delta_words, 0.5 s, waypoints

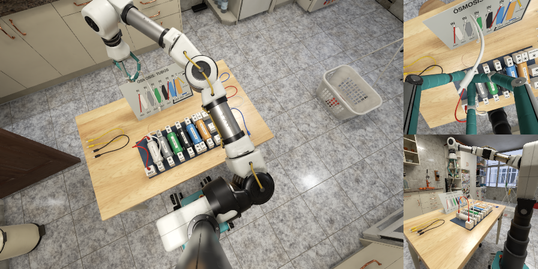R -311 685 538, 0 100 0, 91 0 -41, 9, tips 0 -17 199, 6 5 197, -6 5 197. Base. Camera 1122, 0 93 36, 100 0 0

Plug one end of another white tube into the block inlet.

R right 2 tipaway 0 close 9t500521492i497485496m499488498 B500499500
